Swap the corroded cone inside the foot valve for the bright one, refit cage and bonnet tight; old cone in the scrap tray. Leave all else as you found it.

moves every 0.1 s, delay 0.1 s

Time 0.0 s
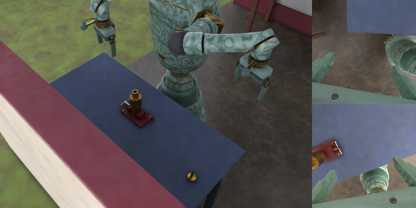C549 R446708512500600499441501581110e431656583 L589699441500600499441501581110e523662463

hold
B501501504
B505504516
L501500500 B510507532
R501500498 B515510546
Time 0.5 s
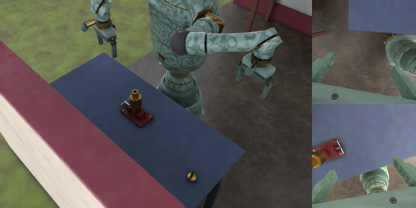C549 R447708508500600499438501579110e431656580 L594698441500600499438501579110e526662461

B518513557
B520515564
B522516569
L501500500 B522516569
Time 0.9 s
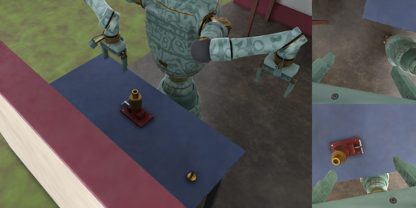C549 R460708482501600499425501566110e431656553 L616699443500600499425501566110e544662452

B520515565
B518514557
B515511547
B510507534
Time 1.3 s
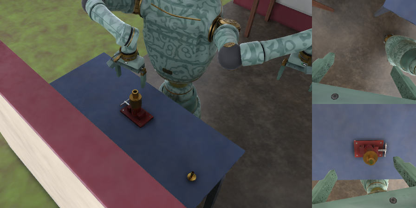C549 R478708458500600500414501551110e436656521 L639699449500600500414500551110e567662444

B505504519
hold
hold
hold
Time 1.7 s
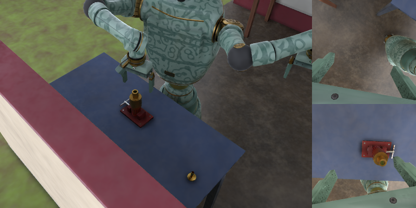C549 R484708453500600500412501547110e440656511 L644699452500600500412500547110e575662443

hold
hold
hold
hold
R499501502500508500500
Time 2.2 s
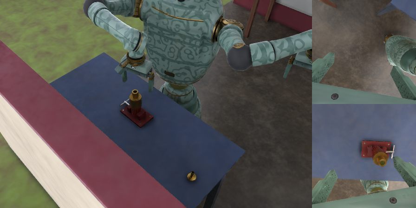C549 R484708453501600500412501547110e440656511 L644699452500600500412501547110e575662443

R499503504500517500500
R499505506500529500500
R498507508500539500500
R497508509500545500500
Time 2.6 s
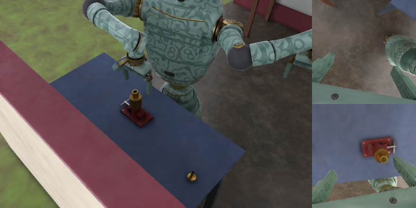C549 R483709455501600500426501568110e438657511 L644699452500600500412501547110e575662443

R497509509500548500500
R498508510500549500500
R498508510500549500500
R497509510500549500500
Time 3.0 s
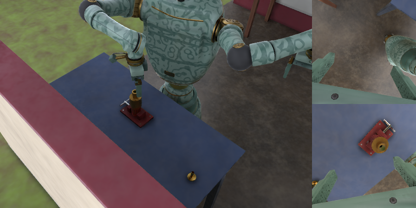C549 R482713458501600499489501599110e434660513 L644699452500600500412501547110e575662443

R497509509500549500500e490514501
R497509509500549500500
R498509510501549501500
R498508510500550501500
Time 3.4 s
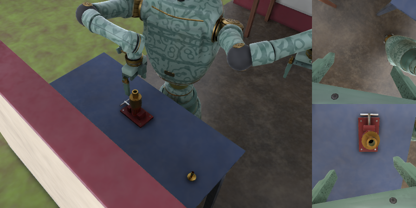C549 R481717462501600499559500581110e430666514 L644699452500600500412501547110e575662443

R497508509500550500500
R497508509500549500500
R497509509500546500500
R498507508500540500500
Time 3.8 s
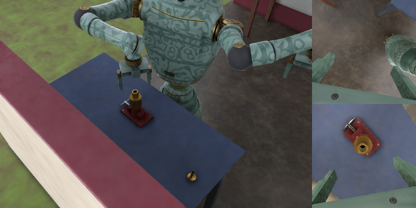C549 R480721466500600500598500518110e426671515 L644699452500600500412501547110e575662443

R499505507500533500500
R499504505500524501500
R499503503500515501500
R500501502500507500500
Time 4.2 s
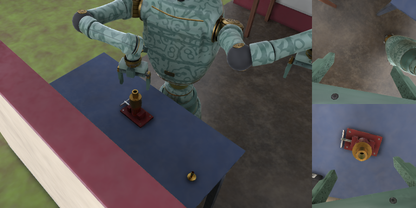C549 R479724469500600500595500468110e424675516 L644699452500600500412501547110e575662443

hold
hold
R500507501500501500500
R500515502500502500500
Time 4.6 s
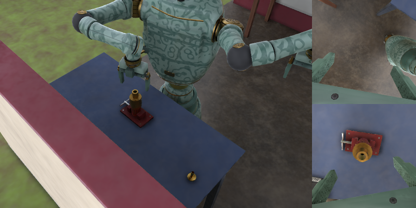C549 R479724469500600500592500461110e424676516 L644699452500600500412501547110e575662443

R500525503500504500500e496521500
R500534504500506500497
R501538504500506500500
R500537504500506500484
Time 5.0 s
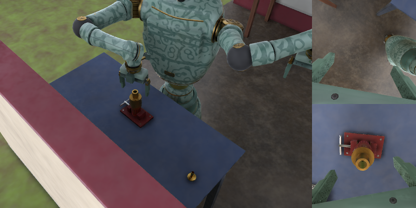C549 R479737471500600500589500455107e422686516 L644699452500600500412501547110e575662443

R500533503
R500528502500501500497
R500520501
R501512500
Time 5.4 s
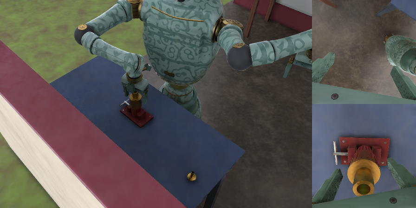C549 R479750471500600501587500451088e422693516 L644699452500600500412501547110e575662443

R501506500
hold
hold
R500499501500500500460
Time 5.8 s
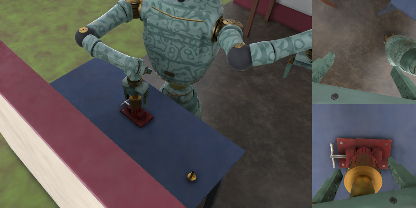C549 R479754471500600500587500451088e423695516 L644699452500600500412501547110e575662443

R500499501500500500460
R500500500500500500462
R501500500
hold
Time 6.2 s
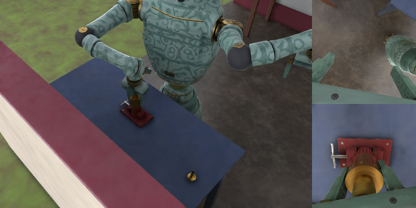C549 R479754471500600500587500451054e423695516 L644698452500600500412501547110e575662443

hold
hold
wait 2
R501500500500487500500
R500499500500473500500
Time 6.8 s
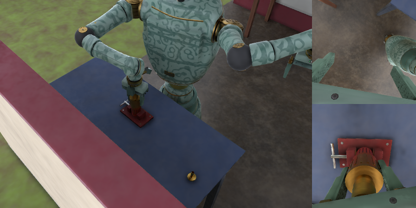C549 R479754471500600500588500452054e422695516 L644699452500600500412501547110e575662443

R500499500500460500500
R500499500500451500500
R500499500500447499500
R500499500500447499500
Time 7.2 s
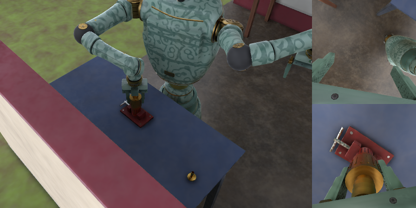C549 R478753471500600500597500523054e422689516 L644699452500600500412501547110e575662443

R500500501500447500500
R500500501500447500500
R500500501501447499500
R500500501501448499500
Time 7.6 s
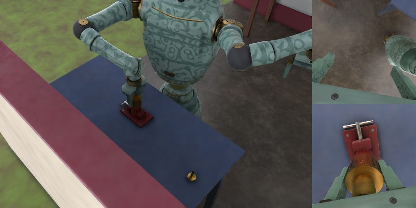C549 R478753471500600500559501581054e423685515 L644699452500600500412501547110e575662443

R500500501501448500500
R500500501501447500500
R500500501501447500500
R500500501501448500500e501494500
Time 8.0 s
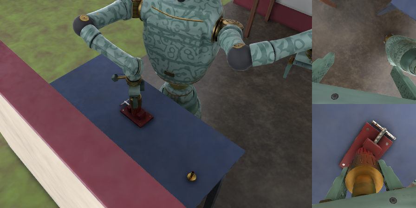C549 R478753471500600499483501598054e424680515 L644699452500600500412501547110e575662443

R500500501501448500500
R500500501501447500500
R500500502501447500500
R499500502501449500500
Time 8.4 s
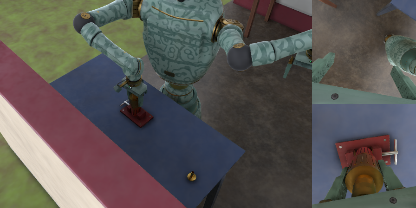C549 R478753470500600499417501556054e425676515 L644699452500600500412501547110e575662443

R499500502501458500500
R499500502501469501500
R499500502501483501500
hold
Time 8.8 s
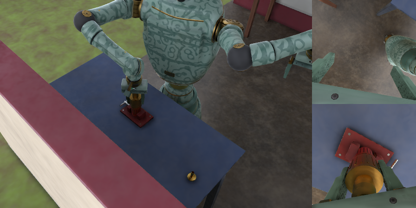C549 R479753470501600499400501502054e426674514 L644699452500600500412501547110e575662443

hold
R500499501500500500500
hold
hold
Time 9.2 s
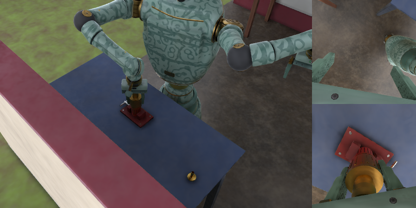C549 R479753470501600499400501500054e426673514 L644699452500600500412501547110e575662443

hold
R500499501500500500500
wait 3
R500499501500503500524
R499500502501513501500
R499500502501526501500
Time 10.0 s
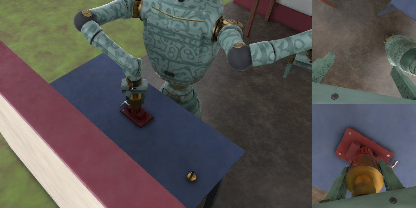C549 R479753471500600499400500504069e426673514 L644699452500600500412501547110e575662443

R500500501500539500500
R500500501500548500500
R500500501500551500500
R500499501499553501500
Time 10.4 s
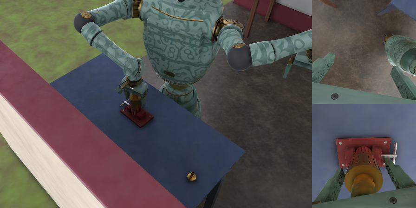C549 R479753471500600500427500569078e425676514 L644699452500600500412501547110e575662443

R500499501499553501500
R501499500500553500500
R500500500500553500500
R500500501500552500500
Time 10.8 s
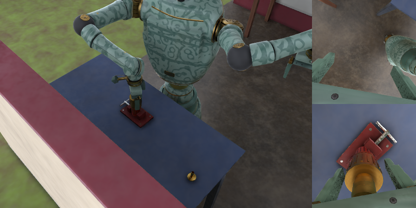C549 R479753471500600500489500599078e424679514 L644699452500600500412501547110e575662443

R500500501499552500500
R500500500499553501500
R500500500500553501500
R501499500500552500500
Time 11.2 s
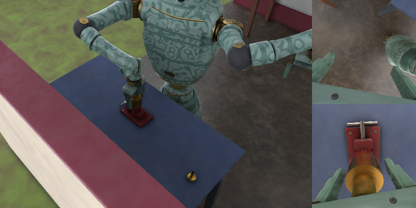C549 R478753471500600500564500576078e423683515 L644699452500600500412501547110e575662443

R501499500499552500500
R500500501500553500500e498515502
R500500501500553500500
R500500501500553501500
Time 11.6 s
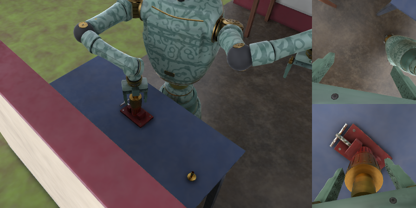C549 R479753471500600500600499507078e423689516 L644699452500600500412501547110e575662443

R500499500500552501500
R500500500500552500500
R500500501499553500500
R500500501500553501500
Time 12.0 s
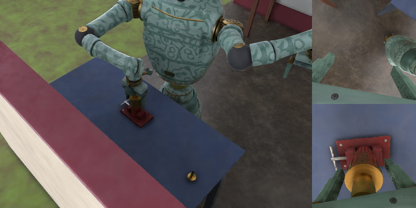C549 R478753471500600500574500433078e422694516 L644699452500600500412501547110e575662443

R501499500500553501500
R501499500500552500500
R500500501500552500500e502519502
R500500501500551501500
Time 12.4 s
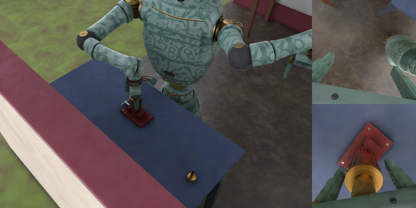C549 R479753471500600500503500400078e423700517 L644699452500600500412501547110e575662443

R501500500500543501500
R500500500500529500470
R500500501500504500500
R500499501500480500500
